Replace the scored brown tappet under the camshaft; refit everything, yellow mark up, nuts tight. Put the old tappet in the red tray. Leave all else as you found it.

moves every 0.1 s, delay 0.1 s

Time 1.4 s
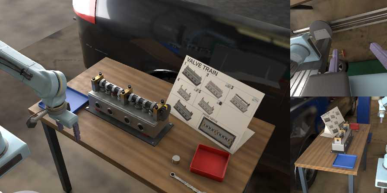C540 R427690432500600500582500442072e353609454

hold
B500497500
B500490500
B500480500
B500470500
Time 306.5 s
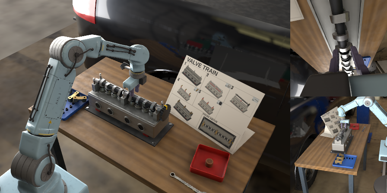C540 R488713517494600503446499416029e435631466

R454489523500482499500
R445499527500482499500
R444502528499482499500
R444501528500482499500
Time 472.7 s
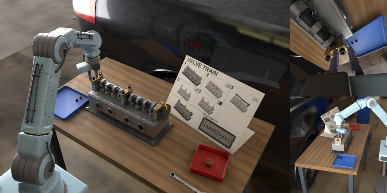C540 R438714543500600500420500440021e419630470

R495500503500445500500
R495500502500445500500
R496500501499445500500
R495501500499445500500
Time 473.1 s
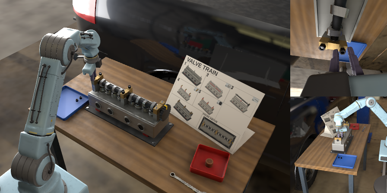C540 R436714544500600500491500400021e425630470

R495500499500444500500
R495499497500444500500
R496500497500445499500e514501495
R497500496500445499500
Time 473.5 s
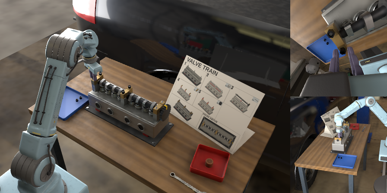C540 R434714543500600500568500426021e430631468

R498500496499444500500
R499500495499445500500
R500501495500446500500
R501500495500447500500
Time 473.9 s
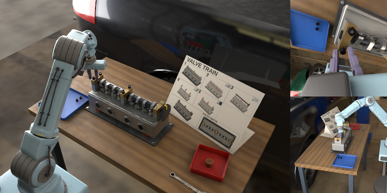C540 R434714541500600500600500501021e436632466

R501500496499447500500
R502500496499447500500e517504496
R503500496500447500500e518505495
R505500497500448500500
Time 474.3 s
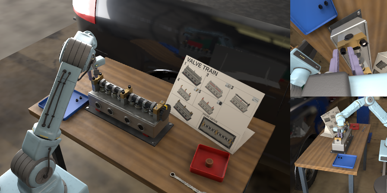C540 R434714540500600500569500573021e442633464

R504500498500449500500e517508497
R504500499500448500500e519509498
R504500501499458500500
R502500503499473500500
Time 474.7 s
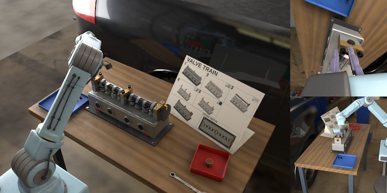C540 R436714539501600500499500600021e449636463

R501501503500486500500
hold
R500500501500499501500
hold
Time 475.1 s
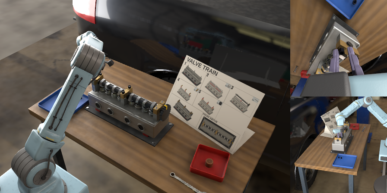C540 R436714540500600500480500598021e451638464

hold
R500499500500500500479
hold
R500500500
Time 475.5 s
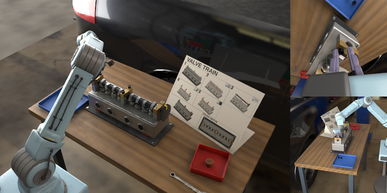C540 R437714540500600500480500598018e451638464

hold
hold
hold
R499500499500512500500
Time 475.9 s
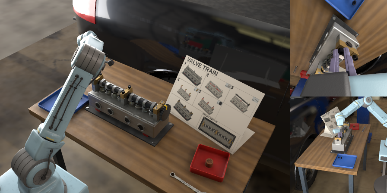C540 R437714540500600500480500598012e451638464

R498500499500532500500
R497500499500546500500
R497501500500551500500
R497501501500552500500e489495501
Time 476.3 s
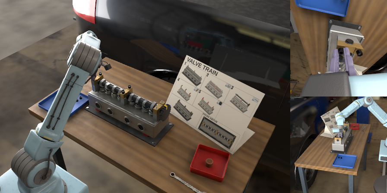C540 R436714540500600500539500592012e447635464

R497501501500553499500
R498501502500553500500
R498501502500552500500
R499501502500552500500
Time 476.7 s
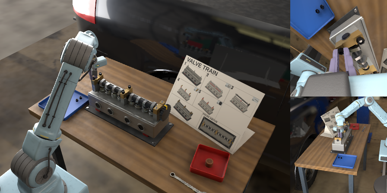C540 R435714541500600500589500546012e443634465

R499501503500554500500
R500501503500554500500e489498503
R501501502501554500500
R501501502501555500500
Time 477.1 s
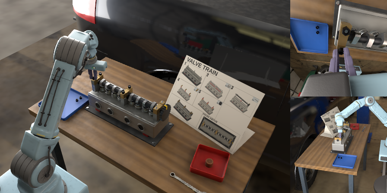C540 R435714542500600500595500467012e437632466

R502501502500556500500
R502501502500555500500
R503501501500555500500
R503501500500554500500e491499502
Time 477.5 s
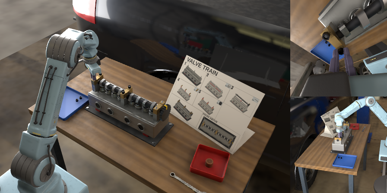C540 R435714543501600500539500408012e430631468

R503501500500555500500
R504501499501556501500
R503501498501555500500
R503501498500555500500
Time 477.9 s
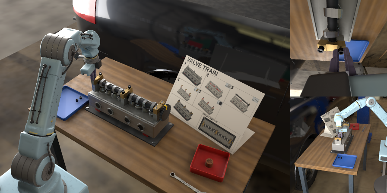C540 R437714543500600500450500414012e424630469

R503501497500555500500
R502501496501556500500
R502501496501556500500
R501501496500555500500e488498501
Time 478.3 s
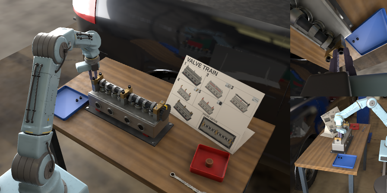C540 R437714542500600500405500470012e419629470

R500501496500554500500
R500501497500536500500
R500501498500513500500
hold
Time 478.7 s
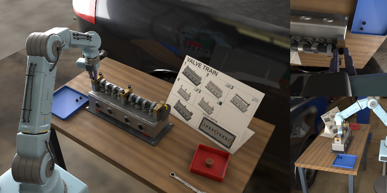C540 R438714541500600500405500533012e414629471

hold
R500501499500499500510
R500501499500499500509
hold
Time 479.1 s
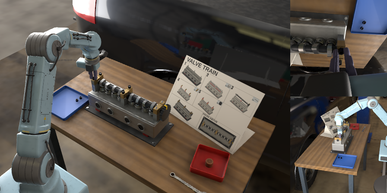C540 R438715541500600500406500533016e414629471

hold
R501500500500497500500
R503500500500492500500
R504500501500480500500
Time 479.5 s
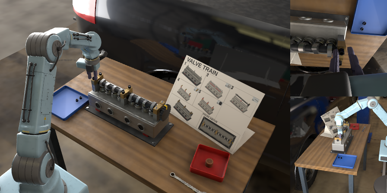C540 R438715541500600500404500527021e415629471

R502500503500462500500
R500500505500449499500
R499500505499445499500
R498500504499445500500
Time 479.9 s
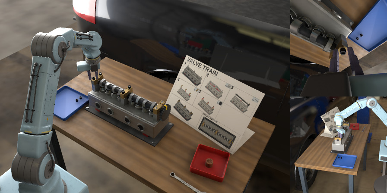C540 R438715543501600500408501460021e420630470

R497500504499445500500e517503499
R497500503500444500500
R496500503500444500500
R495500502499444500500
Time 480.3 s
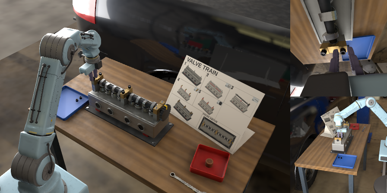C540 R437715544500600500459501409021e425630470

R494500501499445500500
R495500499500445500500
R496500497500445500500
R496500497499445500500
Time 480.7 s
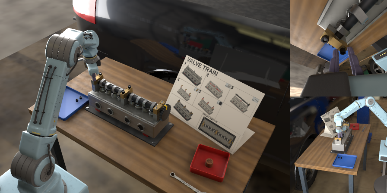C540 R435714544500600500550500413021e431631468

R496500497499445500500e514503496
R497500496500444500500e516503495
R499500495500445500500e514502495
R499500495500445500500e513501495
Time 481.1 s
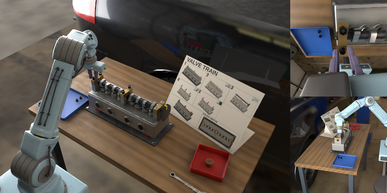C540 R434714542500600500595500469021e436632467

R500500495500447500500e513502495
R501500495500447500500e514503495
R502500496500448500500e514503496
R503500496500447500500e514504496
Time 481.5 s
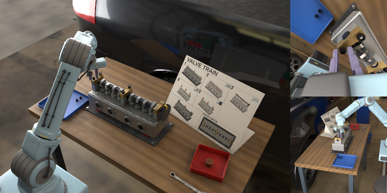C540 R434714540500600500588500547021e441633465

R504500497500447500500e514505497
R504500498500448500500e518508497
R504500498500449500500e518509498
R505501499500451500500e515509499
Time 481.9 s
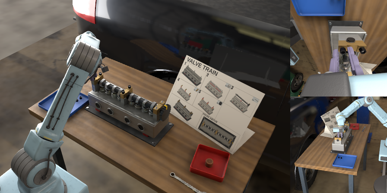C540 R436714539500600500519500598021e450636463

R503500501500463500500e509507501
R501500504500478500500
R500500503500490500500
hold
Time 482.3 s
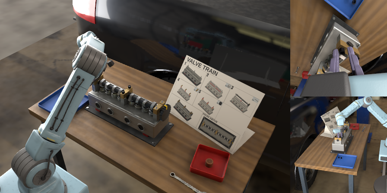C540 R437714540500600500481500598021e452638463

hold
R500500500500501500479
hold
hold
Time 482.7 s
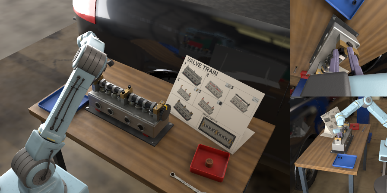C540 R437714540500600500481500598017e453639463

hold
hold
hold
R500500499500502500500
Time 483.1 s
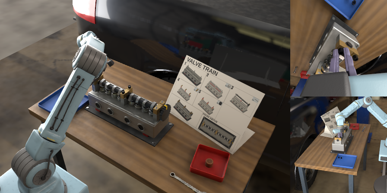C540 R436714540500600500481500598012e452639463

R499500499500519500500
R498500499500538500500
R498500499500549500500
R498500500500553500500e489494501
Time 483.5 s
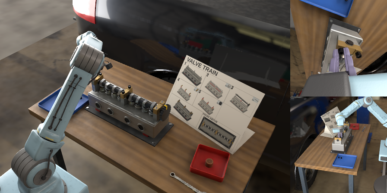C540 R436714540500600500517500598012e450637464

R498500500500554500500
R498500501500553500500
R498500501500553500500
R499500502500553500500
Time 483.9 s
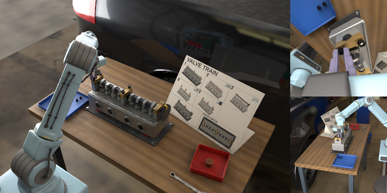C540 R435714541500600500588500547012e443634465

R500500502500552500500e489496503
R500500502500554500500
R501500502500555500500
R501500502500554500500
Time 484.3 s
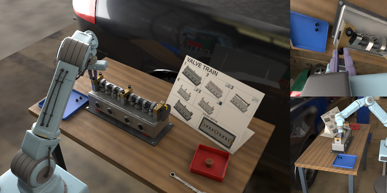C540 R435714542500600500598500479012e439633466

R502500502500556500500
R503501502500556500500e489498503
R503501501500555500500
R503501501500555500500
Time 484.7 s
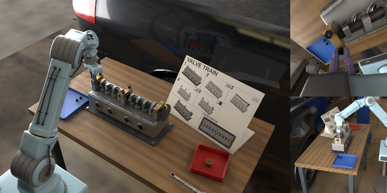C540 R435714543500600500550500414012e434631467

R504501500500555500500
R504501500500555500500
R504501499500554500500e490498501
R503501498501555500500e490498501
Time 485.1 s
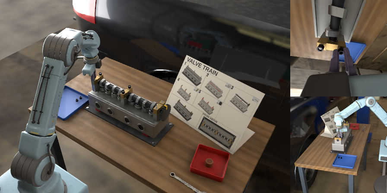C540 R437715543500600500461500408012e427630469

R503501498501555500500
R503501497500555500500
R502501497500555500500
R502501497500555500500
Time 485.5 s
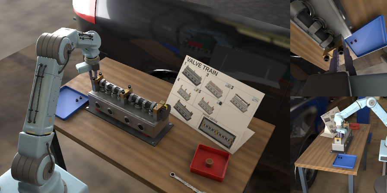C540 R437715542500600500405500468012e421629470

R501501496500555500500
R500501497500548499500
R500501498500527499500
hold
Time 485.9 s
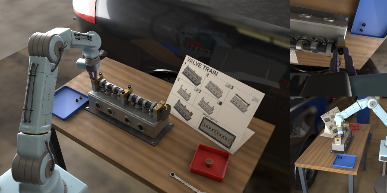C540 R438715541500600500405500530012e416629470

hold
R501501499500499500510
R501501499500499500509
hold
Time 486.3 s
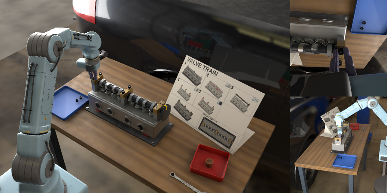C540 R438715541500600500406500533015e415629470

hold
hold
R501500500500496500500e505500499
R503500500500490500500e508500499
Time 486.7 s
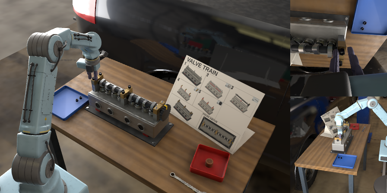C540 R438715541500600500405500532021e415629470

R504500502500474500500
R501500504500456500500
R500500505500447500500
R499500504500445500500
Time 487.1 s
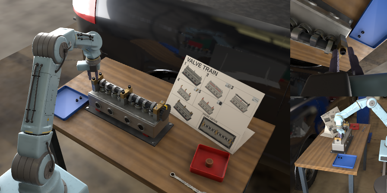C540 R439715542500600500401500484021e419629470

R497500504499445499500
R496500504499444499500e515504499
R496500503500445500500
R497500502500445500500
